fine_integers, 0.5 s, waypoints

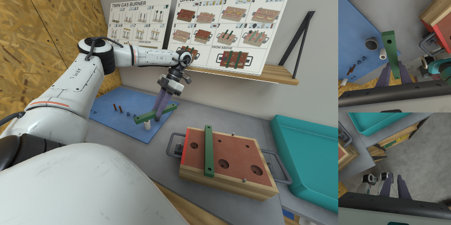R 330 -299 198, 0 0 -100, -26 -97 0, 20. L 396 405 149, -52 11 -85, -21 -98 0, 28. Base. Head 45 38. Camera 132 61 478, 56 55 -61, 70 -71 0
33034,-29937,19813,-31107,4096,5,1994,39613,40540,14917,-29444,3158,8481,2781,0,0,0,7786,6603

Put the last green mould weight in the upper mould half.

32989,-29981,19818,-31092,4095,-2,1994,44167,20547,15768,-30577,-2940,8866,0,0,0,3,7782,6604
